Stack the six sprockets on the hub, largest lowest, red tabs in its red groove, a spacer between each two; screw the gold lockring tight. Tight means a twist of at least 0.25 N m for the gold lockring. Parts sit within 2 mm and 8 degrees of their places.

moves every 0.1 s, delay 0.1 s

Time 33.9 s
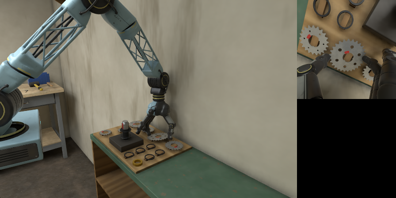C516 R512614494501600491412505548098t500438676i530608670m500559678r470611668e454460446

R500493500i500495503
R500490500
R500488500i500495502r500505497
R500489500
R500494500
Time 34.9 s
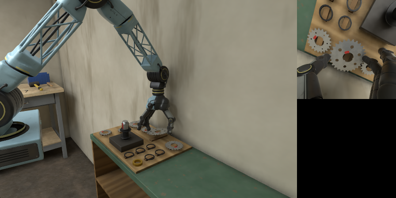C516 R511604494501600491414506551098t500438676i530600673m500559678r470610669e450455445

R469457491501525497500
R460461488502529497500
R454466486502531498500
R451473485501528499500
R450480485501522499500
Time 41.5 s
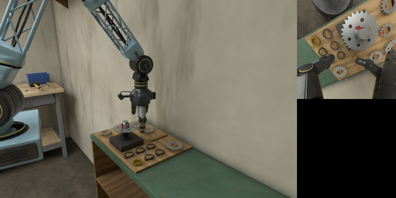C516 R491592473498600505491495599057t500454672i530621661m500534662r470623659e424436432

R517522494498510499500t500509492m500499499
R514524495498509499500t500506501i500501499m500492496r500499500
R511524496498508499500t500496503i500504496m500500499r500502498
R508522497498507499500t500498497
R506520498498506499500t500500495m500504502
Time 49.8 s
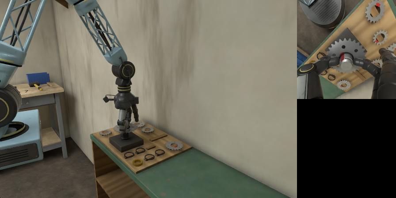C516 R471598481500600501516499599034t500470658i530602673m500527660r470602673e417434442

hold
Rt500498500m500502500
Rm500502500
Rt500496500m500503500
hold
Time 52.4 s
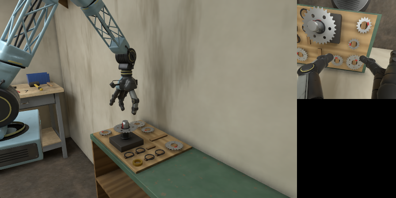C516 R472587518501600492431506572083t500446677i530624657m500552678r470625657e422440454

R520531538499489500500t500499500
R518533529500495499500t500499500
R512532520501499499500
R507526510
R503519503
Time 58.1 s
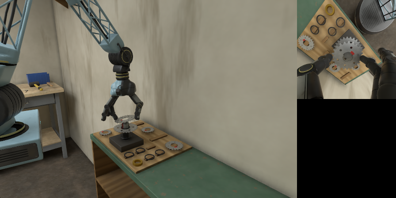C516 R471584481504600499401504516083t500445676i530600674m500551678r470601673e411430428

hold
hold
R500505502499496500500
R499509504499493500500
R500508503500495499500
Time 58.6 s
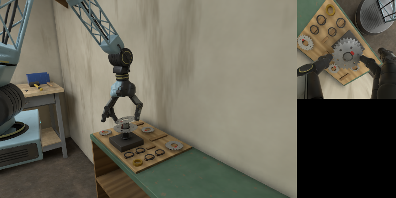C516 R471585481504600498401504512083t500445676i530600674m500551678r470601673e412430429

R500505501
R499503499500500499500
R500503500500501499500
R501502500500504499500
R501501499501506500500
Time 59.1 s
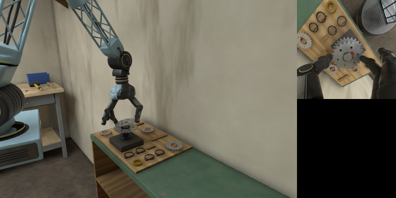C516 R471588482505600498401506510083t500445676i530600674m500551678r470601673e414431430

hold
R501500499501501501500
R501501500501500503500
R502502500501500505500
R503503499501500507500
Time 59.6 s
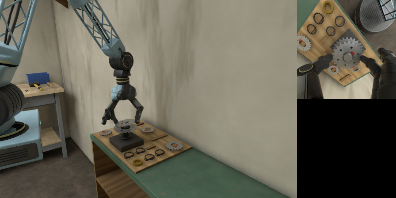C516 R472589481502600499401502515083t500446676i530600674m500552678r470601673e415432429

R502502500501500508500
R502503500502500508500
R501504500502500507500
R501505500501500505500
R501505500500500503500
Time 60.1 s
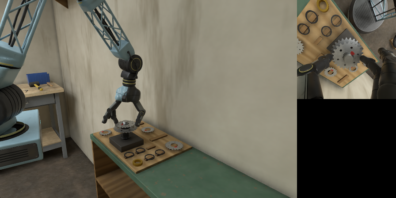C516 R472590481489599501402489515083t500446676i530600674m500552678r470601673e424435426

R500503500
R500501500t500504500m500493499
Rt500501500m500498500
Rt500499500m500501500
hold
Rt500499500m500501500
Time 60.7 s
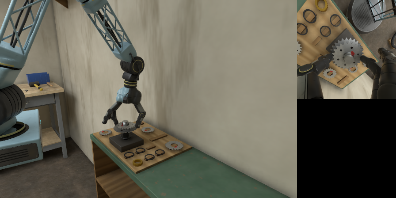C516 R472592481487599501402487515084t500445676i530600674m500552678r470601673e427437426

Rt500497500i500507496m500503500r500507496
Ri500514492r500514491
Ri500519488r500518488
Ri500516489r500516489
Ri500511492
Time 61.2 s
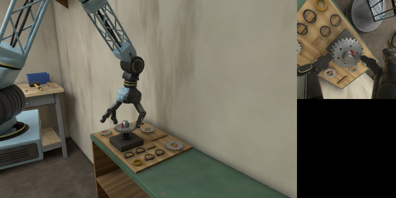C516 R472592481487599501402487515089t500443676i530613666m500555678r470613666e427437426

R500499500i500506495r500505495
Rr500502498
Ri500502498r500502498
hold
hold
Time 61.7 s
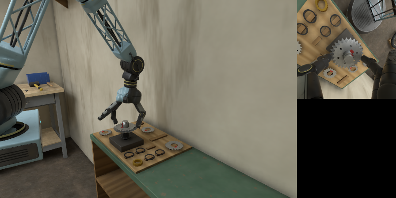C516 R472591481487599501402487515089t500443676i530622659m500555678r470624657e426437426

R500498493
R501497485t500501500m500499500
R502498477500500499500t500505500m500495500
R503502472500500498500t500508500m500492500
R503506469500501497500t500511495m500489495
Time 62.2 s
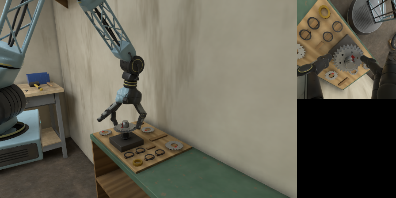C516 R473591474488599501402488515085t500445676i530622659m500552678r470624657e424435424

R503510468500501496500t500512490m500489489
R502515469499500496500t500511486m500489485
R503518472499500496500t500511486i500502498m500491487
R502523476499500497500t500507495m500498501
R501526480499500497500t500505500i500499501m500492501r500495504
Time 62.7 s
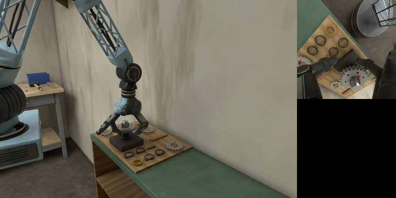C516 R476598458495600501401495515049t500462662i530622659m500535662r470624657e423435419

R501525486499500497500t500495504i500503497m500498497r500501500
R500523491499500497500t500497499m500499494
R500519494t500500496m500502496
R500516497500500498500i500504496r500501499
R500513499t500502498
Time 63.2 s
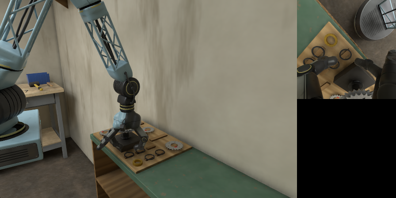C516 R476611452499600501401498515046t500464659i530621660m500533660r470624657e432439420

R500510499t500501499i500505496
R500505500i500503497
Ri500503497
R499500500i500501499
hold
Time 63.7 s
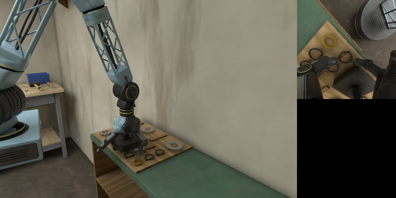C516 R476615452500600501401499515045t500465658i530624657m500533660r470624657e436441421

hold
R501502500499500499500
R502505500
R502507501
R501507500
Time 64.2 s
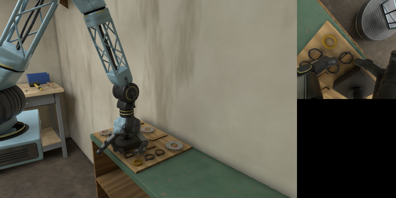C516 R477616452500600500401500515045t500465658i530625657m500533660r470624657e436442423

R499505500
R499503500
R500502500
hold
hold
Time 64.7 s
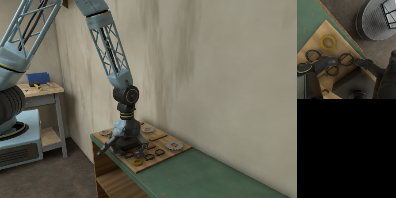C516 R477619452500600500401500515045t500465658i530625657m500533660r470624657e439444424

Rt500504501m500498500
Rt500507501m500494500
Rt500506500
Rt500502500m500499500
Rt500501499i500498502m500497498r500499501
Rt500502498i500493506m500494497r500494505
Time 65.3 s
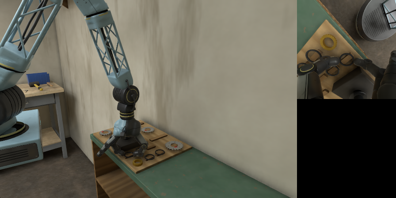C516 R477618452501600500401501515039t500469659i530625657m500531661r470624657e438443424

Rr500493506
Rt500503499i500493506r500492506
Ri500492506r500492506
Ri500492506r500492506
Ri500495504r500492505
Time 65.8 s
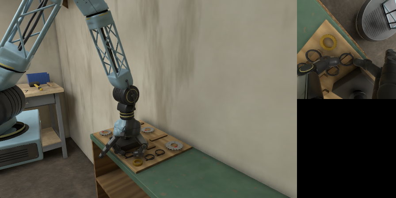C516 R477618452501600500401501515037t500469658i530615666m500529660r470614665e438443424

R500499500i500495503r500492505
R500498500i500498501r500492505
R500496500
R500495500i500497502m500496499r500496502
R500491500t500503499i500496502r500498501
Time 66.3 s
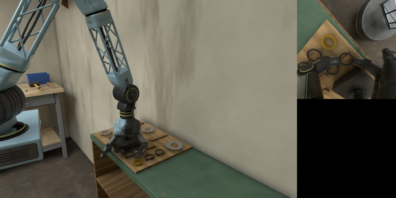C516 R477617452501600500401501515036t500469658i530609669m500528659r470604672e438443424

R500489499
R500492499i500497501
Ri500496502
hold
hold
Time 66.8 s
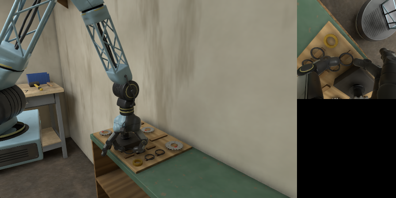C516 R477614452501600500401501515036t500469658i530603672m500528659r470602673e434441422

R499484502e484491499
R499468505502501499500
R496457513504501497500
R495455522505500496500t500504498r500499500
R493461534506500496500
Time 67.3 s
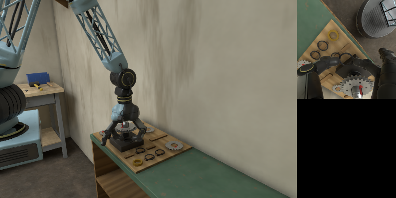C516 R476599456504600504401503516036t500469658i530602673m500528659r470602673e423435420

R491469542506500496500
R492480543505500497500r500501500
R493490540504500497500
R495498531503500498500
R496503521
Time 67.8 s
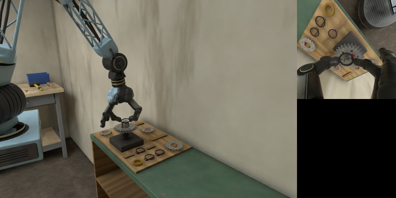C516 R471587477511599512402509517036t500470658i530602673m500529659r470602673e407429423

R498503511502500500500
hold
hold
hold
R501504501503498504500
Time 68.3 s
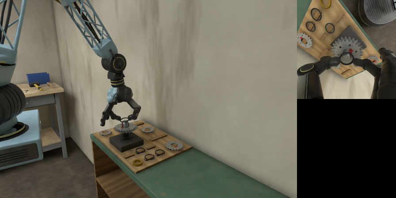C516 R470588481511599513402508517034t500470657i530602673m500528659r470602673e409429424

R502507502505497508500
R503508500505498506500
R501506500504500502500
R498504501
R500503500
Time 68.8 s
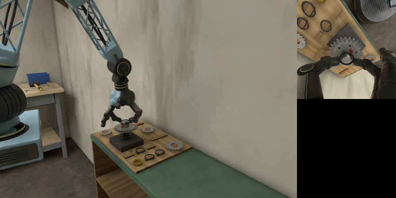C516 R470591481503598520401500515034t500470657i530602673m500528659r470602673e417432419

R501502501
R501501502
hold
R500501501499500500500
R500501502496500500500
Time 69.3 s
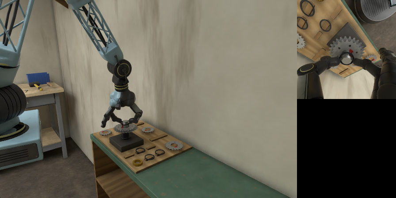C516 R471592482503598520401500515034t500470657i530602673m500528659r470602673e418433419

R500502502494500501500
R500502502493500501500
R500503501492500501500
R499503501492500502500
R500505501493500502500
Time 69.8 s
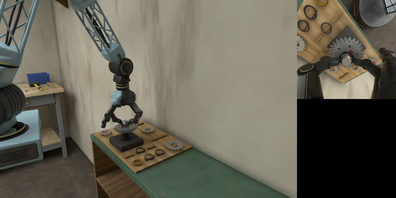C516 R471593482501600508401500515034t500470657i530602673m500528659r470602673e419433426

R500507500494500501500
R500509500
R500506500
R500502500499500500500t500502500
Rt500501500m500499500
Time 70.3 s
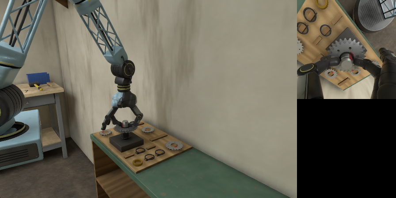C516 R471597482500600502401500515035t500471657i530602673m500528659r470602673e422435431

Rt500499500m500501500
hold
Rt500498500m500501500
Rt500498500m500502500
Rt500497500i500509494m500503500r500509494
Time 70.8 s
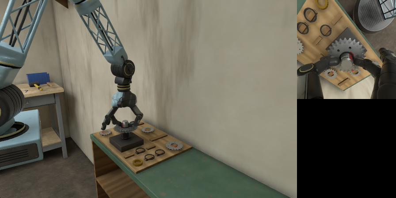C516 R471597482500600501401500515037t500469657i530602673m500529660r470602673e422435431

Rt500497500i500514491r500514491
hold
Ri500507496
Rr500502499
Ri500503498r500503498
R500499499i500505496r500506496
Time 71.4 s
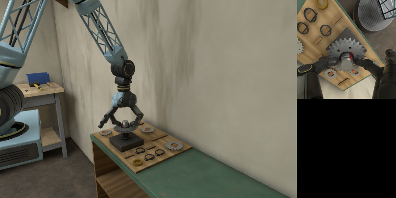C516 R471597482500600501401500515042t500466657i530616664m500532660r470616664e422435431

Ri500507494r500506495
Rr500505495
Ri500504497r500504497
Ri500502498
R500497500t500498501m500502501
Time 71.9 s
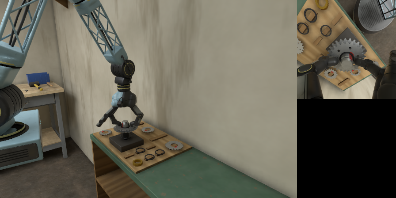C516 R471596482500600501401500515042t500466657i530624658m500532660r470624658e422435431

R502482496500503500500t500495504i500501499m500505504
R507467489500507499500t500492509m500508509
R521464479499512499500t500491512m500506510
R537472473498517499500t500489515m500510514
R553488475498521499500t500490510m500510510
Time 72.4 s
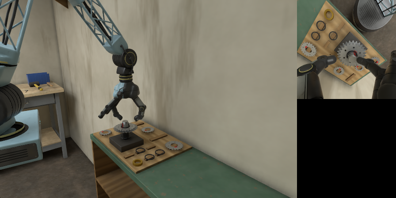C516 R477583476502600500404502529060t500457668i530625656m500540670r470624657e414431427

R560502481498523499500m500507506
R562514489498524498500t500496502
R562521495498524497500t500499500e545524516
R559527500498523496500
R555533503498522496500
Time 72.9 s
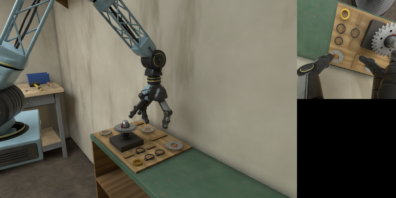C516 R510588469503600496426505567079t500447677i530625657m500549678r470624657e430439429

R546538504499518497500
R534539505499514497500
R520533504499509497500
R509525503
R502514501500501498500
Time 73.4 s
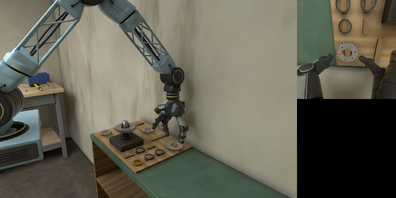C516 R528606472505600493447508584078t500448676i530625657m500549678r470624657e451455439

R500505500
hold
hold
R500504498
R501508497500500499500
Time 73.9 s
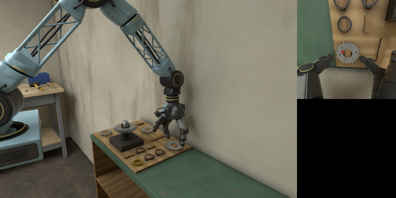C516 R529609472506600493447509584078t500448676i530625657m500549678r470624657e452457441

R501510497
R500509499
R500506500
R500504500
R500503500
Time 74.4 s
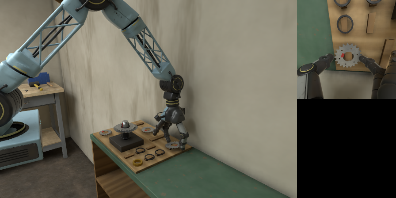C516 R529613471507600493447509584078t500448676i530625657m500549678r470624657e454459441

R500503500
hold
hold
hold
R500501500
Rt500503499m500496498
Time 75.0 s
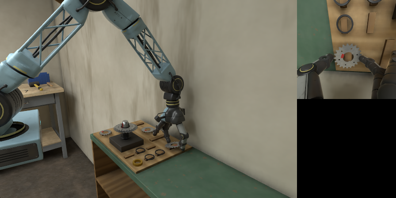C516 R529614471506600494447509584077t500448676i530625657m500549678r470624657e455459441

Rt500505497m500495497
Rt500502499m500497500
Rt500502500i500497503m500493500r500498502
Rt500504501i500493506m500490500r500494505
Ri500493506m500491499r500493506
Rt500506501i500492506m500491497r500492506
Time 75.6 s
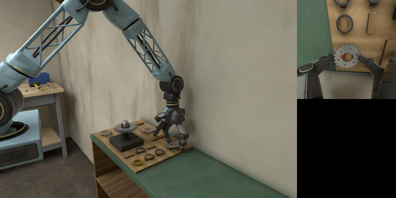C516 R529614471507600493447509584072t500450675i530623659m500546677r470622659e455459442

Rt500506500i500492506r500492506
Ri500492506r500492506
Ri500492505r500492505
R500499499i500492505r500493505
R500498499i500492505r500494504
